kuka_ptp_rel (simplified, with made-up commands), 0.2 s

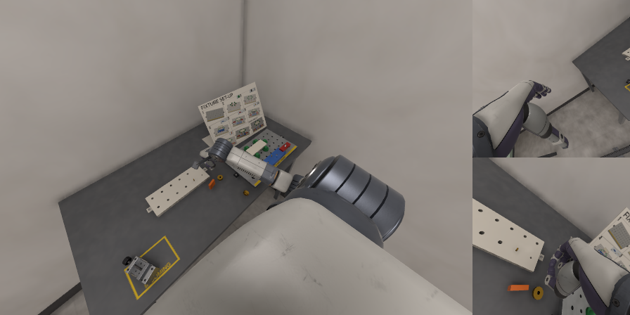R joints 7 32 -14 108 17 -72 28, 525 -287 99, 0 0 -100, 100 -10 0, 0, tips 17 39 106, 19 51 107, 7 43 68, -10 41 60, -22 40 55. L joints -33 71 82 117 89 -103 9, 331 509 485, 0 0 -100, -100 0 0, 96, tips 15 12 123, 21 -106 124, 4 -106 125, -13 -107 122, -28 -104 102. Torso joints 873. Base. Head -45 50. Camera 103 -56 720, 46 -45 -77, -71 -71 0

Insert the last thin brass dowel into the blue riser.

R: PTP_REL {A1 -0.37, A2 0.25, A3 0.30, A4 0.26, A5 0.26, A6 0.21, A7 -0.03}
L: PTP_REL {A1 0.15, A2 -0.05, A3 0.35, A4 0.52, A5 0.19, A6 -0.39, A7 0.41}
